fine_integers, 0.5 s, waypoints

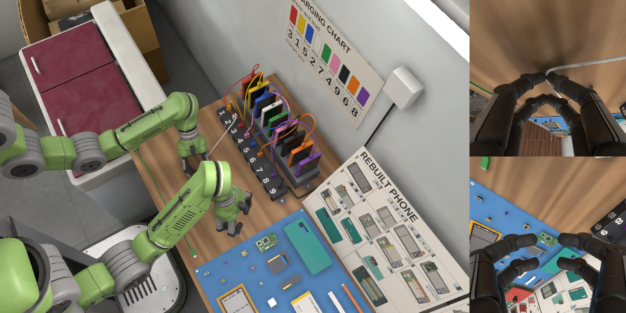R 497 -185 145, 14 -18 -97, 80 60 0, 24, tips 18 -20 131, 18 20 130, -18 20 130, -18 -20 131. L 474 35 31, -13 -48 -87, 97 -26 0, 0, tips 19 5 148, 18 -10 148, -18 -6 148, -18 4 148. Base. Camera 366 -433 1172, 19 37 -91, 87 -49 -2
49665,-18529,14458,13090,26263,-1513,2408,1834,-1983,13095,1842,2026,13015,-1842,1969,13048,-1842,-1965,13061,47365,3528,3124,21940,16813,-5868,0,1868,519,14834,1842,-978,14804,-1842,-610,14759,-1842,428,14798,0,0,0

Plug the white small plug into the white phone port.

49658,-18524,14450,13097,26273,-1505,2413,1834,-2060,13011,1842,2033,13007,-1842,1977,13041,-1842,-1908,13060,47332,3496,3128,21927,16830,-5878,2514,1882,2202,14624,1842,-2067,14693,-1842,-1884,14670,-1842,1930,14652,-8,1,0
